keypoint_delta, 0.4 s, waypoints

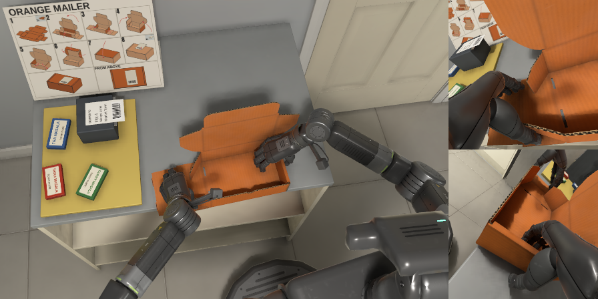R 183 1231 512, 1 100 0, -98 1 -21, 61, tips 15 8 124, 21 83 125, 5 85 125, -13 86 122, -28 88 109. L -78 1217 426, 18 97 18, 47 8 -88, 89, tips 15 6 125, 21 -97 127, 4 -99 126, -13 -100 121, -28 -98 105. Base. Camera 2048, 2 91 42, 100 -2 0

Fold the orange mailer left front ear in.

R498517497518495503505503500t500501500i501510500m499503501r500501500 L553501542481497474519508481t500500500i500496499m500500500r500500500l500498499 B500499500
